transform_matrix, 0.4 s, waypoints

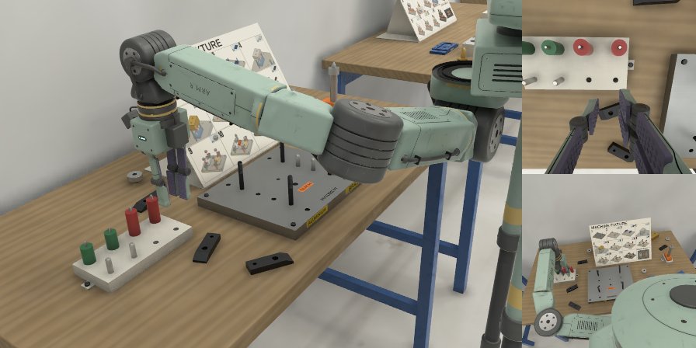R 705 246 113, 0 -1 -100, -29 -96 1, 26. Base. Camera 241 1002 581, 32 -83 -45, -94 -33 -6
matrix: 0.957 -0.292 -0.004 0.705 -0.292 -0.956 -0.010 0.246 -0.001 0.011 -1.000 0.113; gripper: 0.026
base: 0.000 0.000 0.000

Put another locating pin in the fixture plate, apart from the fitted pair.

matrix: 0.957 -0.292 0.002 0.742 -0.292 -0.957 0.000 0.329 0.002 0.000 -1.000 0.091
